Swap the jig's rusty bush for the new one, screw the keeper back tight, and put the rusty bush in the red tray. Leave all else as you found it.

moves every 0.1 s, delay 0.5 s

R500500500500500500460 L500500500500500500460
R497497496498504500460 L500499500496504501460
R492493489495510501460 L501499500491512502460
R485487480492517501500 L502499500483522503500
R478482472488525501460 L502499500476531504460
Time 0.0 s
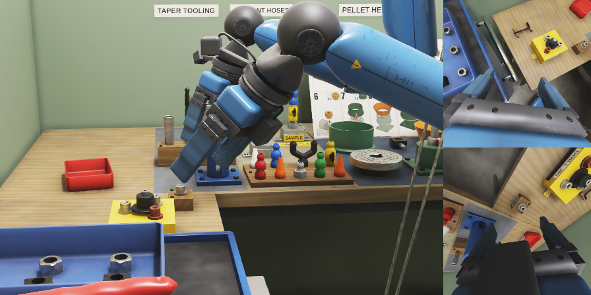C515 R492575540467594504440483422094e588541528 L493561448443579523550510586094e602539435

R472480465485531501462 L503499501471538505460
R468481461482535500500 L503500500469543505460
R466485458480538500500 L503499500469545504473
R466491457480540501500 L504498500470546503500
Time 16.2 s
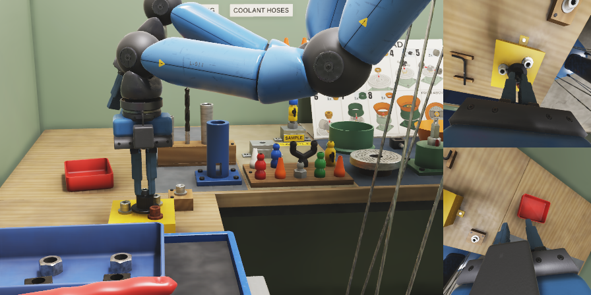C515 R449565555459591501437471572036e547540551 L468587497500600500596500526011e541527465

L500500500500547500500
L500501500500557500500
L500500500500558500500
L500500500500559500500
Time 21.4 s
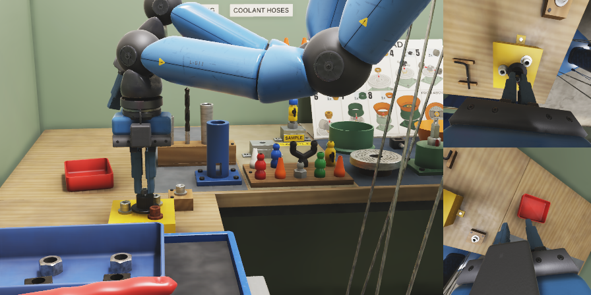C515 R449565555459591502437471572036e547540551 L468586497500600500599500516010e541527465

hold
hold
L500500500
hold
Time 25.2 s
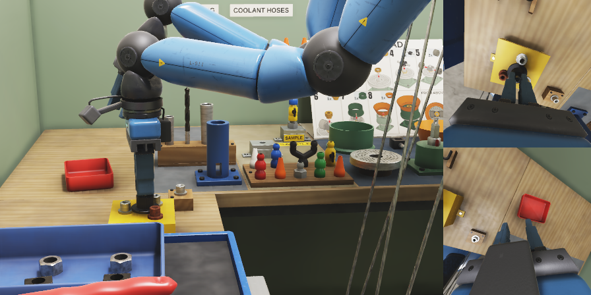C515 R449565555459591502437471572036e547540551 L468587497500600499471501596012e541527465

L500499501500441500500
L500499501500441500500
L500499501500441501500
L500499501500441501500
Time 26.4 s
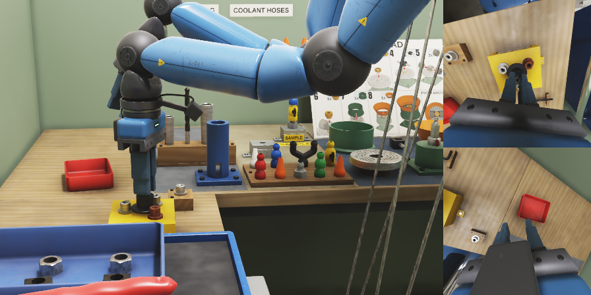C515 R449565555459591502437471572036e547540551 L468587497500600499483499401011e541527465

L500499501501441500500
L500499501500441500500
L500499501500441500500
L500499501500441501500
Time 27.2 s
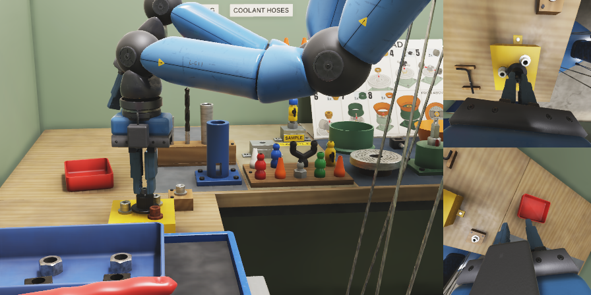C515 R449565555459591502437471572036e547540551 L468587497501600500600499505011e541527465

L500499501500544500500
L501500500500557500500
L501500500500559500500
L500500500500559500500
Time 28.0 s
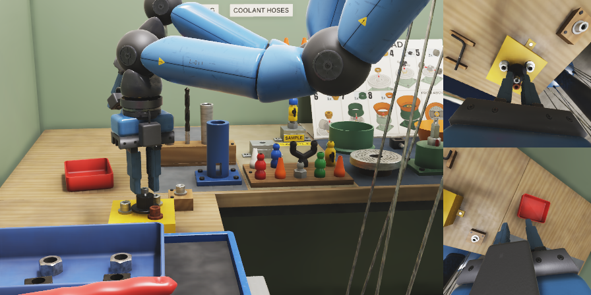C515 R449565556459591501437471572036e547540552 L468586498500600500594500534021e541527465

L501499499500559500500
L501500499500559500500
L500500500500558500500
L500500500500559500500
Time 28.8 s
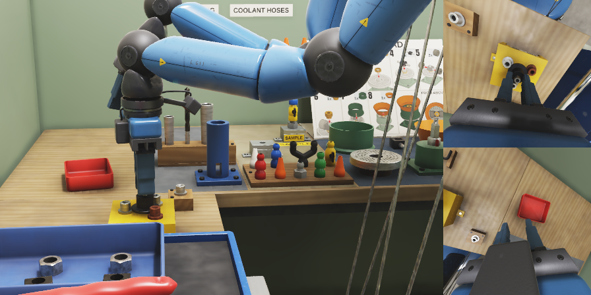C515 R449565555459591501437471572036e547540551 L468587497500600500513500401021e541527465

L501500500500558500500
L501500500500559500500
L500500500500559500500
L500499500500559500500
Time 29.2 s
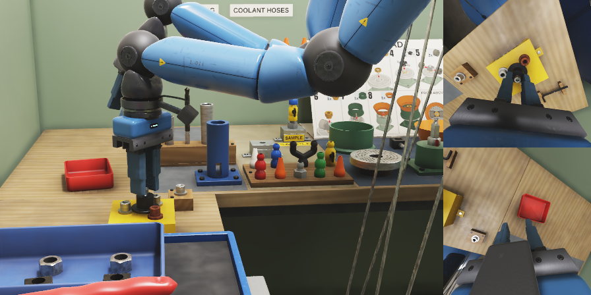C515 R449565555459591501437471572036e547540551 L468587498500600500431500428021e541527465

L500499500500559500500
L500500500500559500500
L500500500500559500500
L500500500500559500500
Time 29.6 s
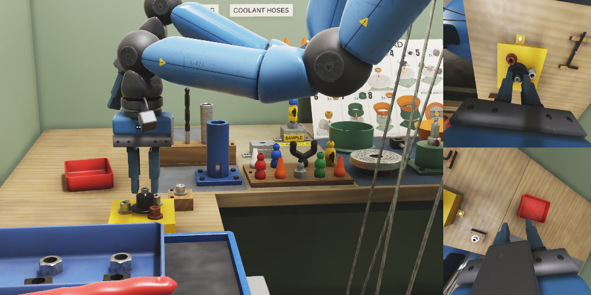C515 R449565555459591501437471572036e547540551 L468587498500600500400500509021e541527465

L500500500500555500478
L500499500500536500500
L501499500500515500500
hold
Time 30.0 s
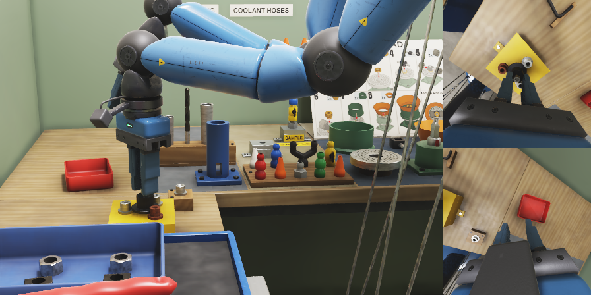C515 R449565555459591501437471572036e547540551 L468587498500600500445500583021e541527465

hold
hold
hold
hold
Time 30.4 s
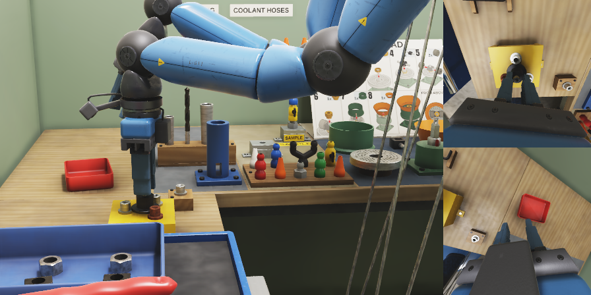C515 R449565555459591501437471572036e547540551 L468587498500600500516500599021e541527465

L501500501501475500500
L501500501501450500500
L501500501500442500500
L501500501500441500500
L501500501500440500500
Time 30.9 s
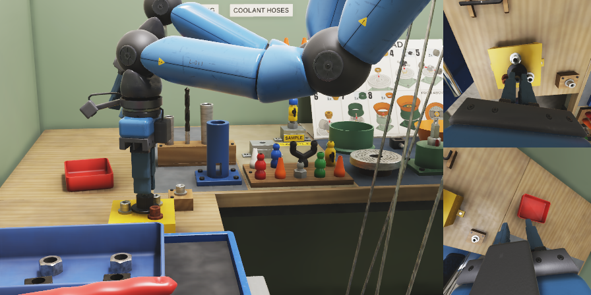C515 R449565555459591502437471572036e547540551 L468586497500600500520500598011e541527465

L501500501500440500500
L501500501500440500500
L500500501500440500500
L500500502500440500500
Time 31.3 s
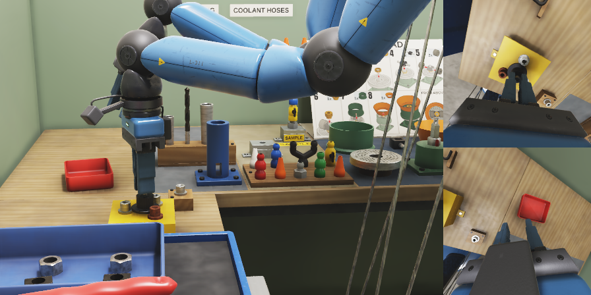C515 R449565555459591502437471572036e547540551 L468586497500600500453500588011e541527465

L500500502500440500500
L500500502500441500500
L500500501500440501500
L500500501500440501500
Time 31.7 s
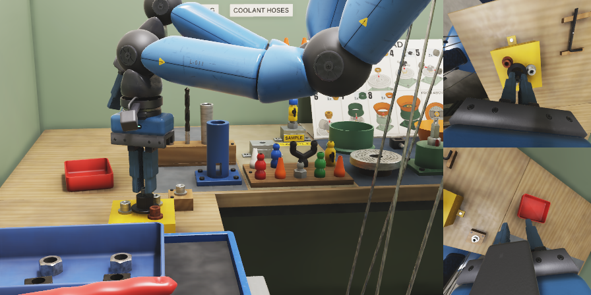C515 R449565555459591502437471572036e547540551 L468586497500600500402500518011e541527465

L500500501500440500500
L500500501501440500500
L500500501501441500500
L500500501500441500500
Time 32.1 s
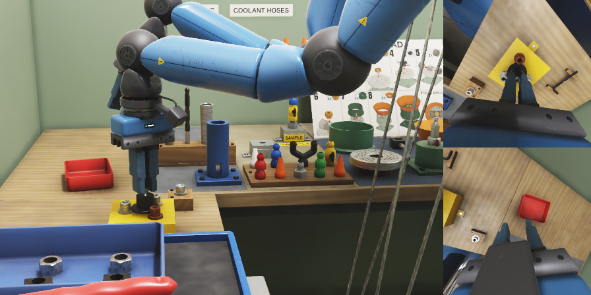C515 R449565555459591502437471572036e547540551 L468586497500600499424500434011e541527465

L500500501500441500500
L500500501500441500500
L500500501500441500500
L500500501500441500500
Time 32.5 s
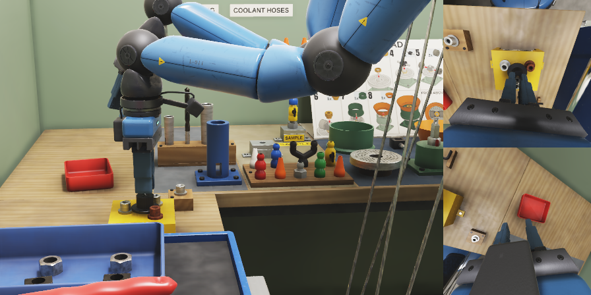C515 R449565555459591502437471572036e547540551 L468586497500600500505500400011e541527465

L500500501500441501500
L500500501500441501500
L500499501500441500500
L500499501500441500500
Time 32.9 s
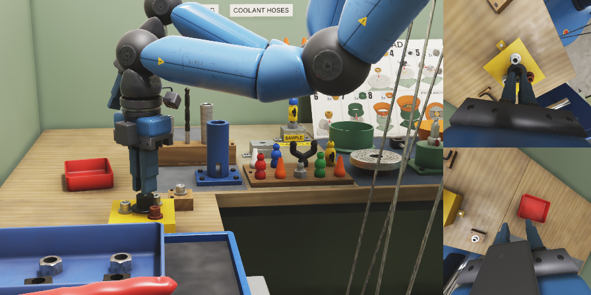C515 R449565555459591502437471572036e547540551 L468586497501600500581499441011e541527465

L500500501500445500500
L501500501500465500500
L501499501501485500528
hold
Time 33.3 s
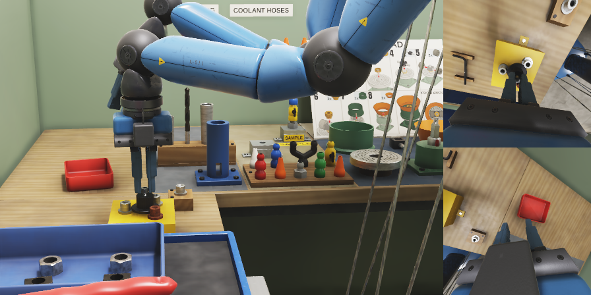C515 R449565555459591502437471572036e547540551 L468586497500600500596500527011e541527465

hold
L500500500
hold
hold
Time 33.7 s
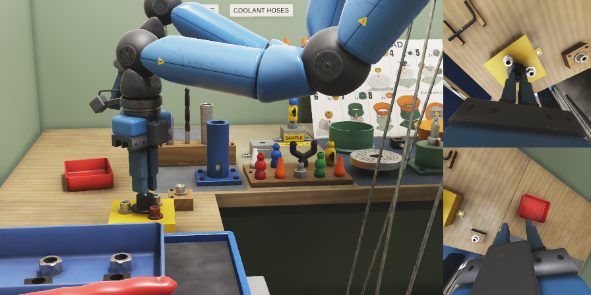C515 R449565555459591502437471572036e547540551 L468586497500600500560500580011e541527465

hold
L500502500
L501505500
L501508500
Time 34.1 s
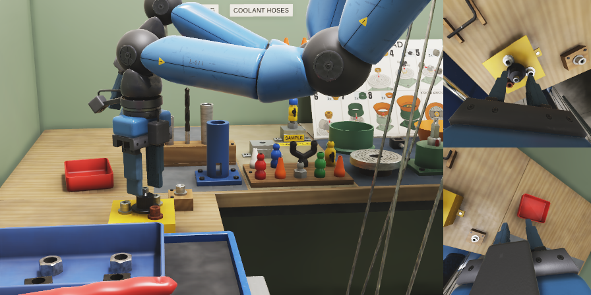C515 R449565556459591501437471572036e547540552 L468586498500600501559499581039e541527465

L500508500
L500506500
L500504500
hold
L500500500
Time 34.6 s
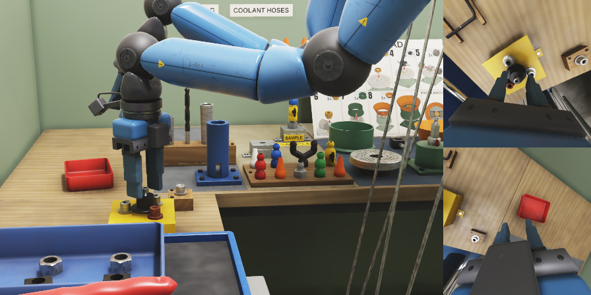C515 R449565555459591501437471572036e547540551 L468588498500600501559499581039e541527465

L500500500
hold
hold
hold
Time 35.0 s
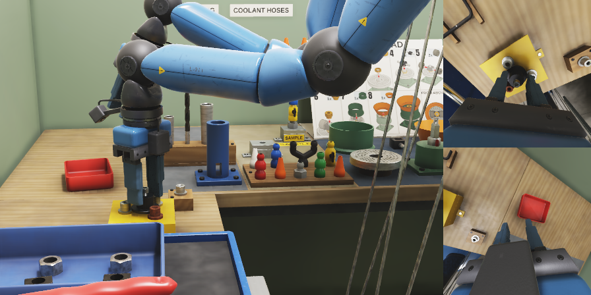C515 R449565555459591501437471572036e547540551 L468591498501600501559499581039e541527465

L500499500500500500460
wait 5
L500498500
L500494500
R502500495500499500500 L500489500
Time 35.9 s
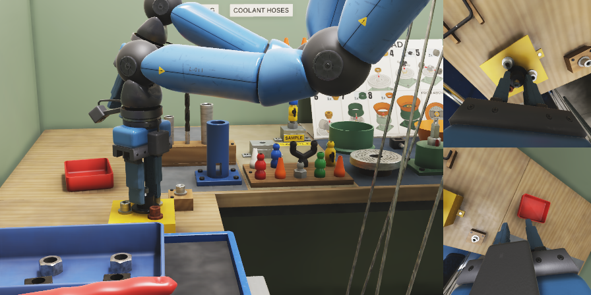C515 R449565555459591501437471572036e547540551 L468590498500600501559499581029e541527465

R506502487499498499500 L501486500
R511504476497496497500 L501480500
R516506465496493496500 L500471499
R520507457495492496500 L493470492
R522508451494491495500 L482477480
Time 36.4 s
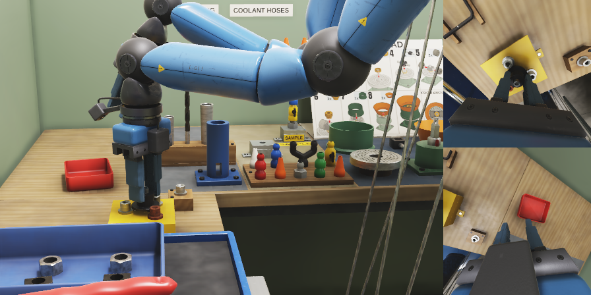C515 R449565555459591501437471572036e547540551 L468589498500600501559499581029e541527465

R523509448493490495500 L472488471
R523509447493490496500 L466498465
R522509448493490496500 L465503464
R522508449493490496500 L468504467
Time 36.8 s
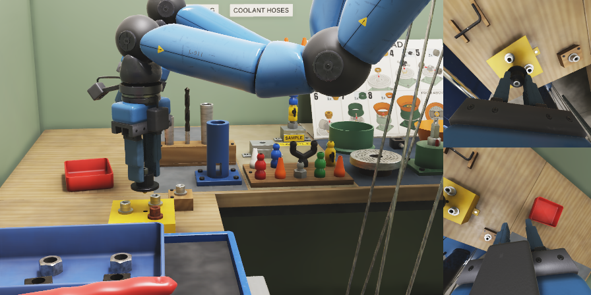C515 R454567543463593494431477568036e550541550 L468579497500600501559499581029e541527465

R523508449492490496500 L475503473499500501500
R523509450492491497500 L483502482
R518515459494493498500 L491501490
R509522474496495499500 L497499496
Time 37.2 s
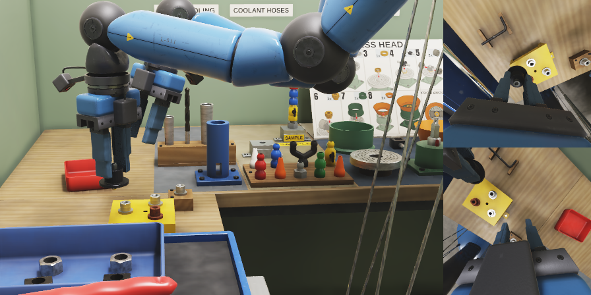C515 R464571520471594481420488559036e554541548 L455575484501600501559499581029e532522462

R503525486
R499522493
R499514498499500500500
R500505500
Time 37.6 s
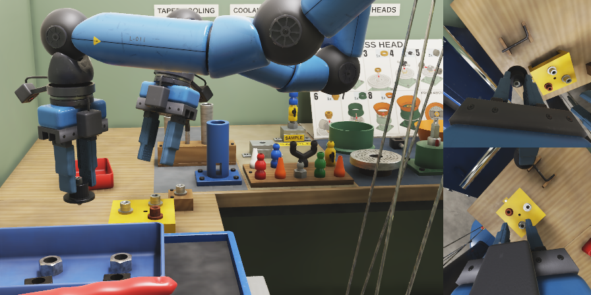C515 R473575498480592468412498548036e556541547 L445577474500600500559500581029e523515458

hold
hold
hold
R500500500
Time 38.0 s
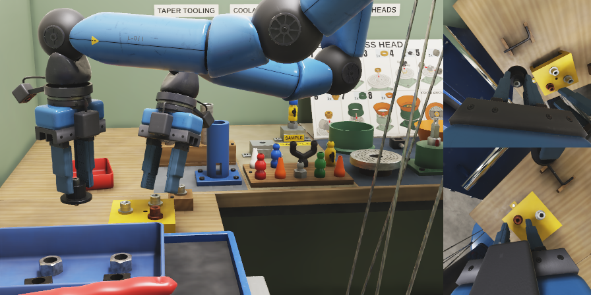C515 R474585492481592465411499545036e557541547 L444577473500600500559500581029e523514458

hold
hold
hold
R499504498
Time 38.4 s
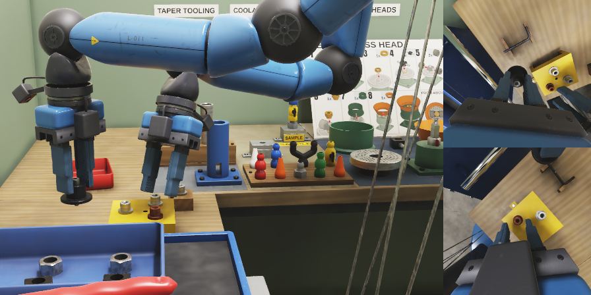C515 R474586492481591464411500545036e557541547 L444577473500600500559500581029e523514458

R498508496
R498510496
R498510496
R498510496500500499500
R498508496
R499505498
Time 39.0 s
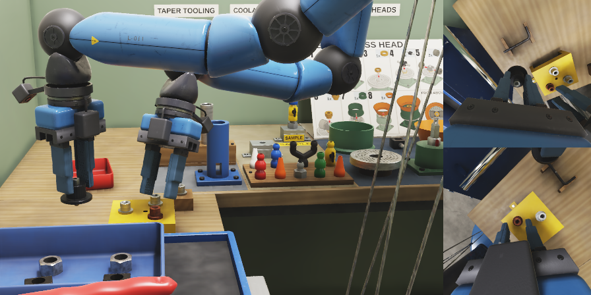C515 R474588492481592464411500545036e557541547 L444577473500600500559500581029e523514458

R500502500500500500464
hold
R501499500
hold
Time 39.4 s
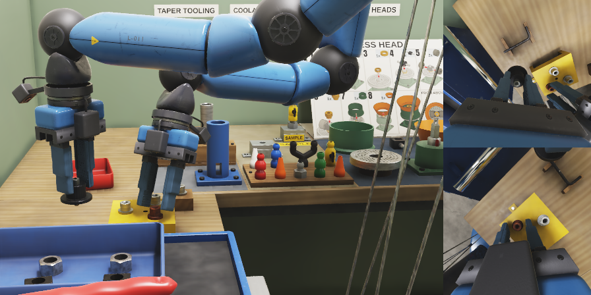C515 R473592490482592464411500545036e555541546 L444577473500600500559500581029e523514458

hold
hold
R500500500500503500500
R500500500500516500500
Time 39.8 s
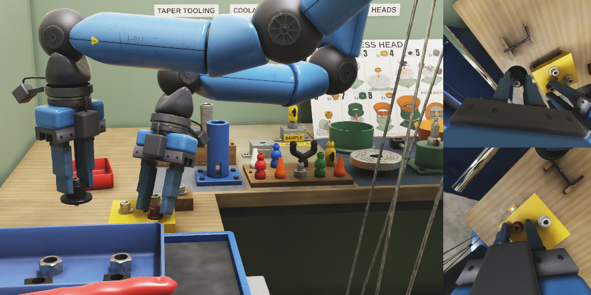C515 R472593490482592464411501545034e555541545 L444577473500600500559500581029e523514458

R500499501500531500500
R500499501500537500500
R500499500500538500500
R499498500500539500500
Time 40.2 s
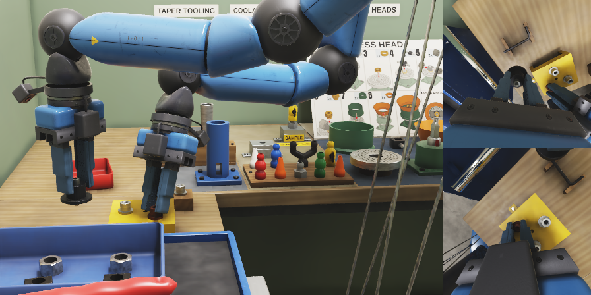C515 R472593490482592464411501546017e555541545 L444577473500600500559500581029e523514458

R499497501500536500500
R500493501500522500500
R501488500500508500500
R500485500
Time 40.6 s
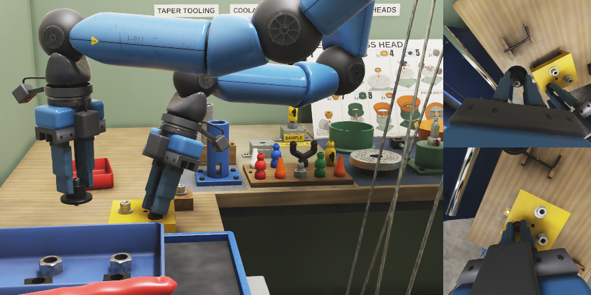C515 R472593490468592476440500580017e559542546 L444577473500600500559500581029e523514458

R500482500
R501474501
R500468504
R494472519500501500500
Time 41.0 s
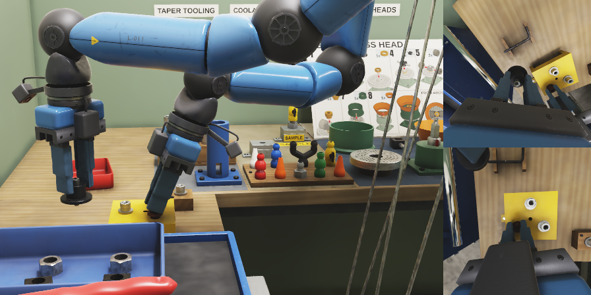C515 R472591490461592491477500597017e558541545 L444577473500600500559500581029e523514458

R488481537500502500500
R485493549500503500500
R484502555500503500500
R484506557500503500500
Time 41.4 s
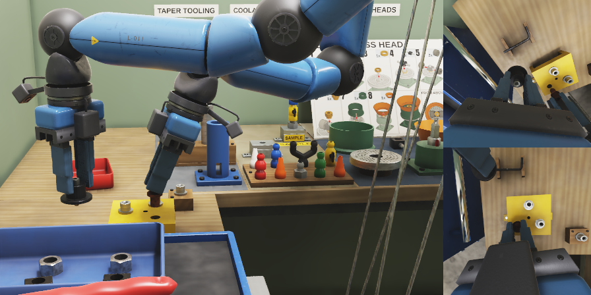C515 R472581491461592491478500597017e557541544 L444577473500600500559500581029e523514458

R484507556501503500500
R485514550501503501500
R487523542501503501500
R492533526
